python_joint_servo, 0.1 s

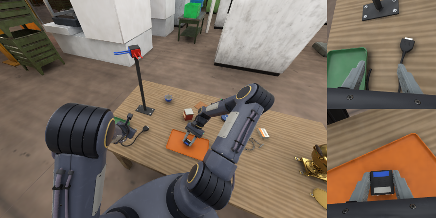R joints 51 44 15 100 -7 62 35, 317 -318 39, -29 61 -74, 91 42 0, 39. L joints -55 54 -40 116 144 17 14, 512 0 126, 60 -26 -76, -70 -63 -33, 58. Torso joints 510. Base. Camera 46 -33 763, 62 -26 -74, -39 -92 0
right.servo_j([0.890, 0.767, 0.261, 1.754, -0.122, 1.077, 0.609])
right.gripper.move(0.039)
left.servo_j([-0.952, 0.940, -0.704, 2.017, 2.511, 0.294, 0.236])
left.gripper.move(0.058)
torso.move(0.510)
base.move(0.000, 0.000, 0.000)

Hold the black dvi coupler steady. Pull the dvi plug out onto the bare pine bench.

right.servo_j([0.889, 0.799, 0.252, 1.744, -0.129, 1.052, 0.604])
right.gripper.move(0.030)
